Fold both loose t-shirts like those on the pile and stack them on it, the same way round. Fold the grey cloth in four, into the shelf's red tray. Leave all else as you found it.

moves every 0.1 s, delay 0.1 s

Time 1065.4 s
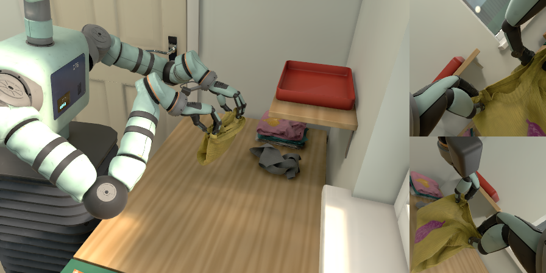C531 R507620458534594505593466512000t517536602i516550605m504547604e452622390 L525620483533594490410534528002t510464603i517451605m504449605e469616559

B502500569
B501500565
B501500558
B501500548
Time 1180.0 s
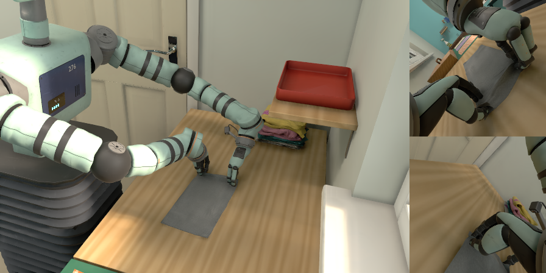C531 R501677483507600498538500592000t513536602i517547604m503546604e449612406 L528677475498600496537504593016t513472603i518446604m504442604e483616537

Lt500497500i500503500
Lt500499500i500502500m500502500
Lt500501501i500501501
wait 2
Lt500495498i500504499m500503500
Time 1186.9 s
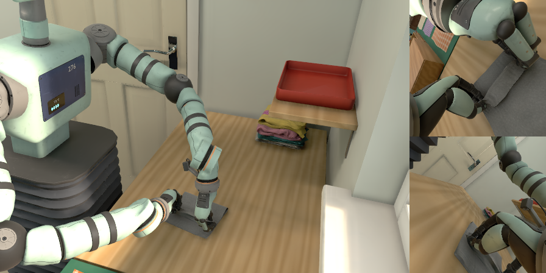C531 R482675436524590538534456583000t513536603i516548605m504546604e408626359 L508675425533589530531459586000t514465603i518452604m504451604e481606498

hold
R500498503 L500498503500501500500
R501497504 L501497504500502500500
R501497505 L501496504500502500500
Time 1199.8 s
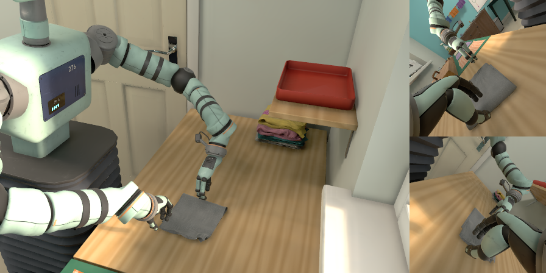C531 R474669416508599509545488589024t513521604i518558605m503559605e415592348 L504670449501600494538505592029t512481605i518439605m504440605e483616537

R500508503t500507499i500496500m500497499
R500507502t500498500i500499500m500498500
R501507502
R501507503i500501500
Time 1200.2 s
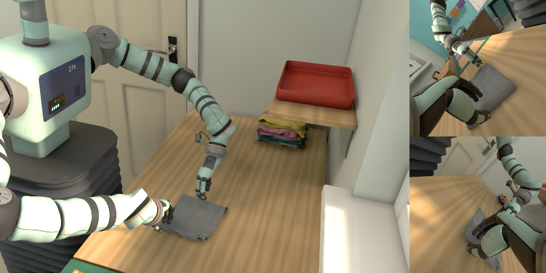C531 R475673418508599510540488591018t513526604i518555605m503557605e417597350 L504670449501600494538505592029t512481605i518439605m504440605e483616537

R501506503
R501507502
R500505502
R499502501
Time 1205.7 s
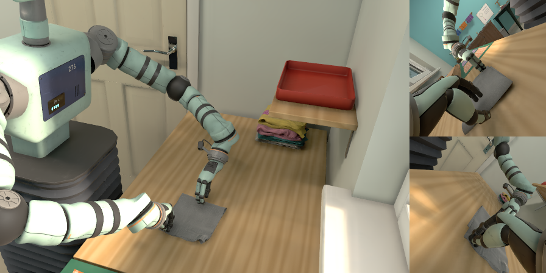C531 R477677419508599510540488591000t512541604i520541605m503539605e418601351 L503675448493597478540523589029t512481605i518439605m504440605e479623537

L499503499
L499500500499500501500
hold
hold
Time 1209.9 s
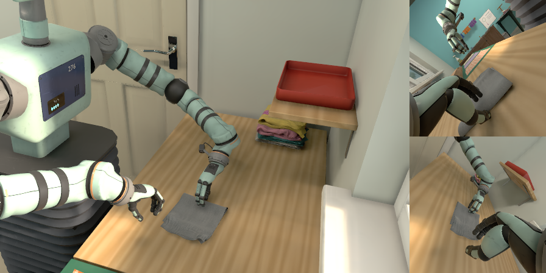C531 R467651406509599505580490559025t512521604i518558605m503558605e398581341 L503676448490596474540528588029t513482604i518439605m504440605e477625536

R491485490500510501500t500497500
Ri500501500m500501500
R499498500
R500499500500500501500
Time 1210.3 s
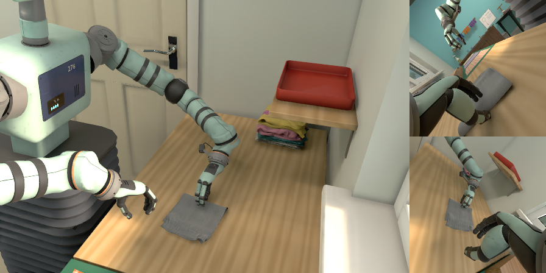C531 R464645401508600504588491546029t513518604i518560605m503560605e391577339 L503676448490596474540528588029t513482604i518439605m504440605e477625536

hold
R499499501500500500500
hold
hold
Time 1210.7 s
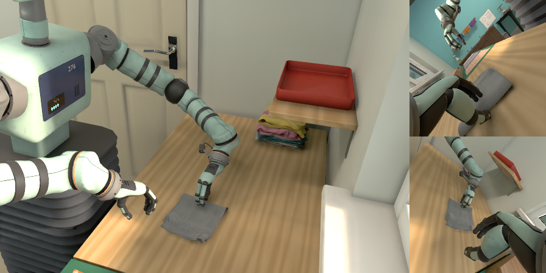C531 R464645401508600504588491546030t513518604i518560605m503560605e391577340 L503676448490596474540528588029t513482604i518439605m504440605e477625536

L499500500502500499500
L499501500505500497500e506492497
L499501500507500497500
L499501500507500497500
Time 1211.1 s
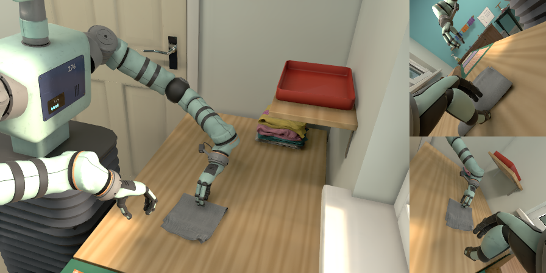C531 R464645401508600504588491546030t513518604i518560605m503560605e391577339 L503676448492597478540523588029t513481604i518439605m504440605e479624535

L499501500507500496500
L499501500507500496500
L499501500505500498500
L499500501503500499500t500504501
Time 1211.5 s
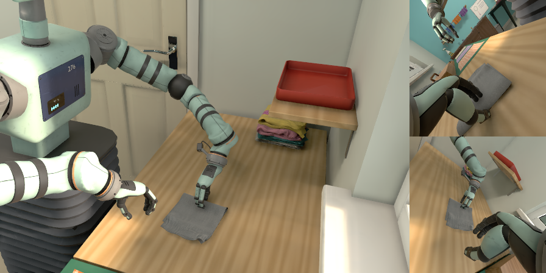C531 R464645401508600504588491546030t513518604i518560605m503560605e391577340 L503677448497599489541511590028t513480604i518439605m504440605e481620534

L499500501
Lt500503501m500501500
Lt500499500i500501500
L500500502t500494498i500504499m500503499
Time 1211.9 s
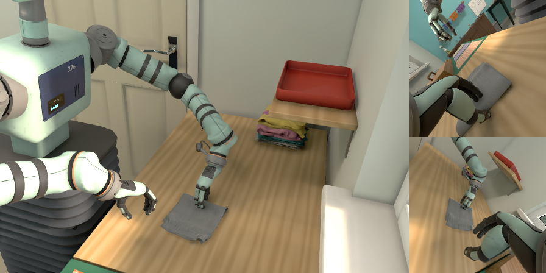C531 R464645401508600504588491546030t513518604i518560605m503560605e391577340 L503677447498600492541508591028t513480605i518439605m504440605e482619533

Lt501488497i500508498m500504499
Lt501482495i499511497m500506498
L499499501t501484495i499510497m500505498
Lt501490497i500507499m500505499
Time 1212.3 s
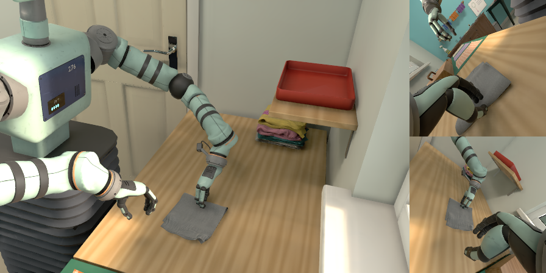C531 R464645401508600504588491546030t513518604i518560605m503560605e391577340 L503677448498600492541508591008t514467601i517448603m504445604e481619533

Lt500494498i500505499
Lt500497500
L500499501t500496499i500505499m500503500
L500499502t500498500i500503500
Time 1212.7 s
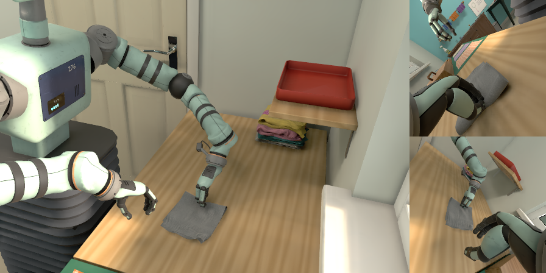C531 R464645401508600504588491546030t513518604i518560605m503560605e391577340 L503677448498600492541508591000t514462600i517452602m504448603e481619533

Lt500496499i500504500m500503500
Lt500498500i500503500
Lt500497500m500503500
L500499502t500498500i500503499
Lt501496499i500505499m500503500
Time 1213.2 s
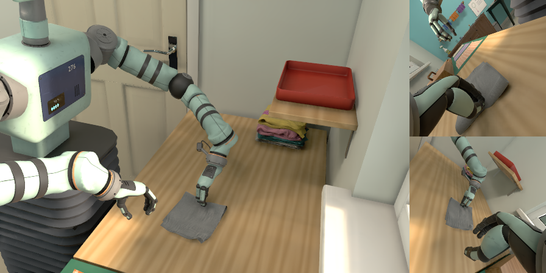C531 R464645401508600504588491546030t513518604i518560605m503560605e391577340 L503677448498600492541508591000t514461601i518454604m504451604e481619534

Lm500503499
Lt501493497i499506498m500504499
L500500502t501491496i499508496m500505498
hold
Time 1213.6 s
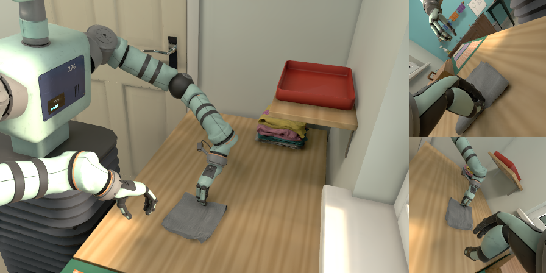C531 R464645401508600504588491546030t513518604i518560605m503560605e391577340 L504677448498600492541508591000t513460601i518454604m504453604e481619534

L500499502t502491496i499508496
L500499502
hold
Li500509497
hold
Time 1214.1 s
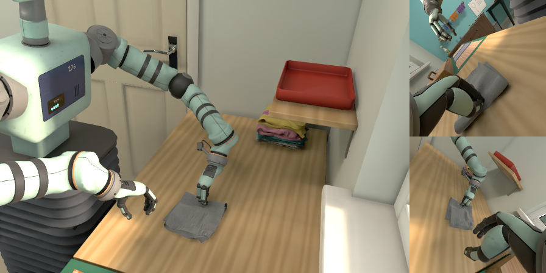C531 R464645401508600504588491546030t513518604i518560605m503560605e391577340 L504677449498600492541508591000t511458600i517454604m503455603e481619534

hold
Lm500503499
Lt503492496i499509496
R500499502 Lt503492497
R501500504500499500500 L499498501499500500500t502496499i500507498m500501500
R503501506500497500500 L500496502t501506502i501500500m500497501
R504502507500496500500 L500494502t501512504i500496501m500494502
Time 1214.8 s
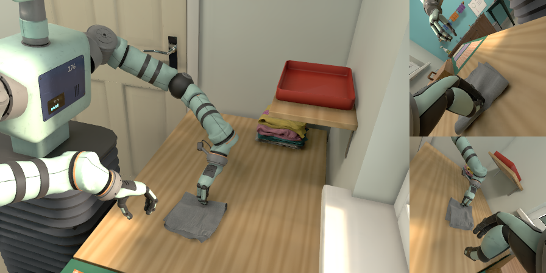C531 R464645402508600504588491547030t513518604i518560605m503560605e392578340 L504677449498600491541509591000t512459601i517455604m503456603e481619534

R503503508500496500500 L500493501499500500500t501512504i500495501
R503502508500496500500 L500493501t501511503i500494501m500494501
R504503509500496500500 L500494502499500501500t500505500i500497500m500498500
R508507516499493499500e522507505 L502493506496500502500t500507500i500495500m500495500
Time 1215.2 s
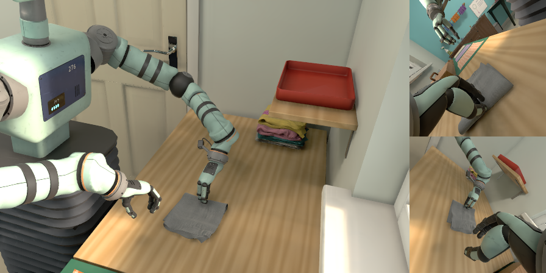C531 R466647405507600505585491552030t513518604i518560605m503560605e395579340 L504675449498599490541510591008t513470605i518450605m503450605e482619535

R512510524497489499500 L503492509493500502500t500502500i500499500m500499500
R514512529496488499500 L505491510491500502500t500507500i500494500m500494500
R515512530497488499500 L505491511491500503500t500502500i500498500m500498500
R514512529497488499500 L504491510491500503500t500507500i500493500m500493500
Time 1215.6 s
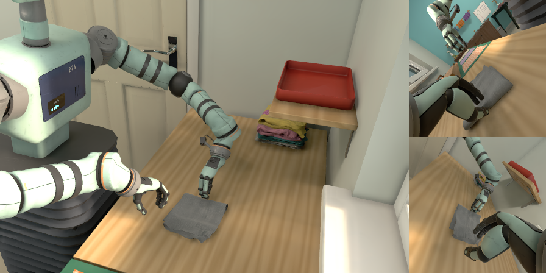C531 R471652414508600502576493564030t513518604i518560605m503560605e407584344 L506672452495598481541519589016t513475605i518446605m503446605e480620540

R513512528497488499500t500501500 L504491510491500503500t500502500i500498500m500498500
R513511528497488499500 L504491510491500503500t500507500i500493500m500493500
R513512528497489499500 L504492509492500503500
R514512529497490499500 L504495511492499503500
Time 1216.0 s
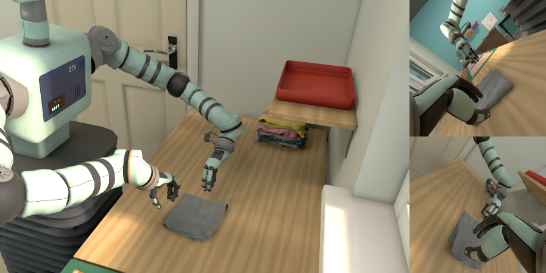C531 R477658427508600499563495578029t513518604i518560605m503560605e422589351 L508668456491594468539533586026t512480604i518441605m503441605e478623544

R513512530497491499500 L505497512492499502500
R513511531498492498500 L506499512493499502500
R513511531498492498500 L506499512493500502500
R513511530498492498500 L505498512493500502500
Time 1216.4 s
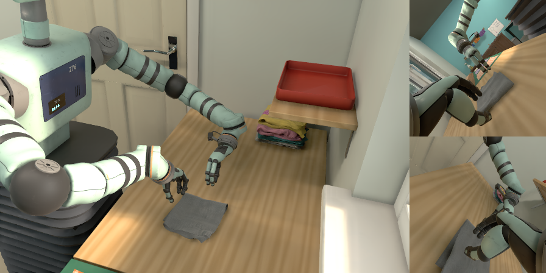C531 R484664440510599496551498586029t513519604i518560605m503560605e434593362 L511667461488589457537545581035t512484604i518437605m503437605e475625547

R513510528498493498500 L505498511493499502500
R507505517499496499500 L502499507
R501500505
hold
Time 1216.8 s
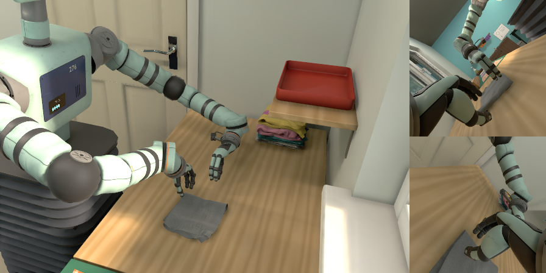C531 R489669451512599494542500591029t513519604i518560605m503560605e442596373 L513667465486584448535553577035t512484604i518437605m503437605e474627548

hold
L499498500
hold
hold
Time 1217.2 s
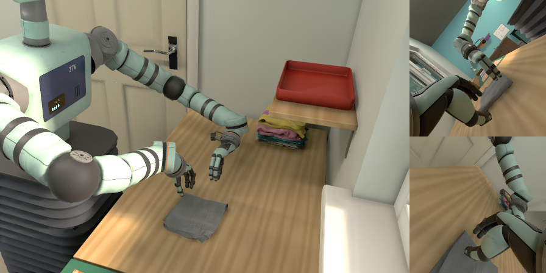C531 R489669451513599495542500591029t513519604i518560605m503560605e442596373 L513667465486585449535553577035t512484604i518437605m503437605e474627548

R499499499
hold
hold
hold
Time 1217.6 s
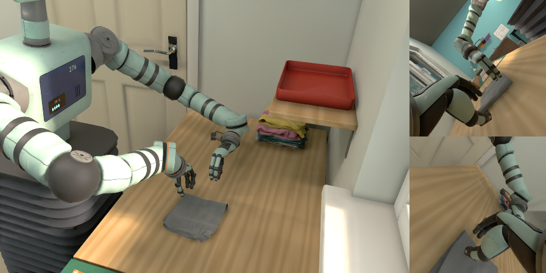C531 R489669451513599495542500591029t513519604i518560605m503560605e442597373 L513667465486585449535553577035t512484604i518437605m503437605e474627548

R499504501t500501500i500499500m500499500
R499509501501499501500t500502500i500498500m500498500
R499511502502499502500t500504499i500497499
R500510502502500501500t500501500i500499500
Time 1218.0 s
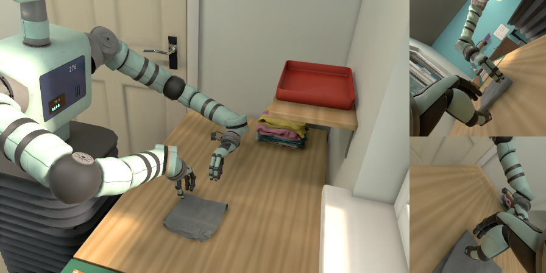C531 R489672451511599496541499591026t513520604i518559605m503559605e442598374 L513667465486585449535553577035t512484604i518437605m503437605e474627548

R500508501
R499507500
R498506500
R498505500
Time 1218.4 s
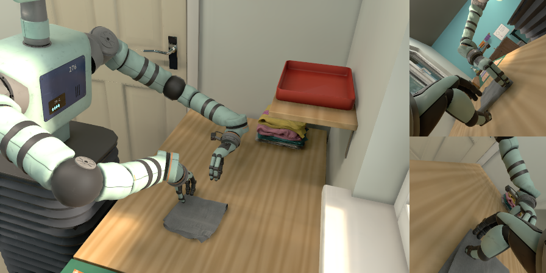C531 R490676452511599497541498591025t513521604i518559605m503558605e442601375 L513667465486585449535553577035t512484604i518437605m503437605e474627548

hold
R499502500
R499502500t500502500i500499500m500499500
R498501500500500501500t501509498i500495499m500497499
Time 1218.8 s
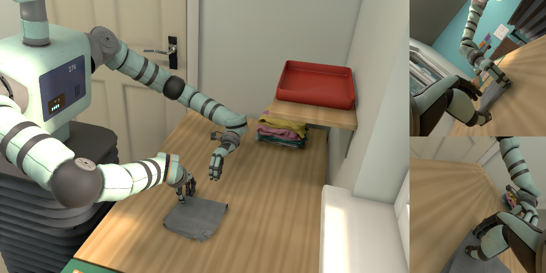C531 R490677452511599497541498591025t513520604i517557605m503558605e442602375 L513667465486585449535553577035t512484604i518437605m503437605e474627548

Rt501516496i500490498m500495499
Rt501516495i500490497m500494498
R499501499t501509497i500493498m500496499
Rt500504499m500497499
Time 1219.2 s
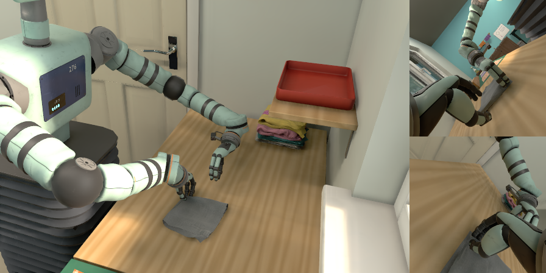C531 R490677452510599498542498591004t514535601i517549603m503553604e442602375 L513667465486585449535553577035t512484604i518437605m503437605e474627548

Rt500499501i500499500m500499500
Rt500500501
Rt500502500i500498500m500498500
Rt500504499i500496500
Rt500507498i500495499m500497500
Ri500494499m500497500
Rt501509497i500493498m500496499
hold
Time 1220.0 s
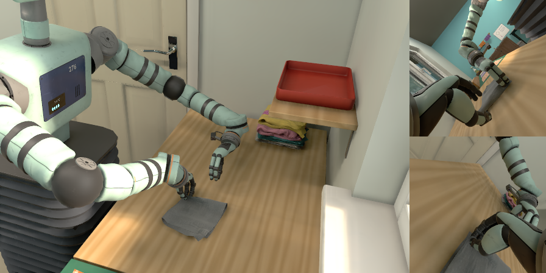C531 R490677452510599498542498591000t514536602i518547603m503548603e442602375 L513667465486585449535553577035t512484604i518437605m503437605e474627548

Rt501510496i499492497m500497499
hold
Ri499491497m500498500
Rt501510496
Rm500498500
Rt501511496
Ri500491497
Ri500490497m500498499
Rt501512495
Rm500497499
Ri500490496
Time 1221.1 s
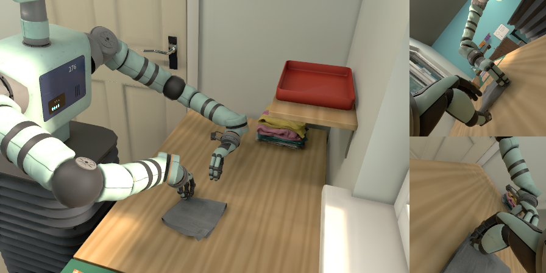C531 R490677452510599498542498591000t513536603i518546604m503545603e442602375 L513667465486585449535553577035t512484604i518437605m503437605e474627548

hold
R498500499
R498496499499500499500i499490496m501497499
R498492499499500498500
R498489500499500498500t501513495
R498488500499500498500
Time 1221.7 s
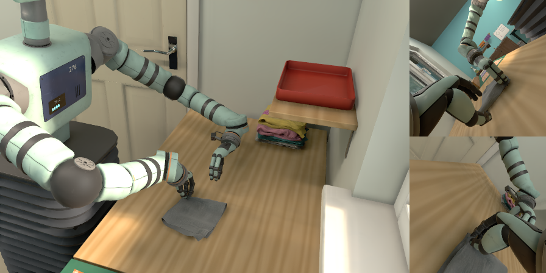C531 R490675452512599497542498591000t513536603i518546604m504544604e442601375 L513667465486585449535553577035t512484604i518437605m503437605e474627548

R498487499
R498487499499500499500i499489496
R499488500499500498500t501513494
R498488500m500496498
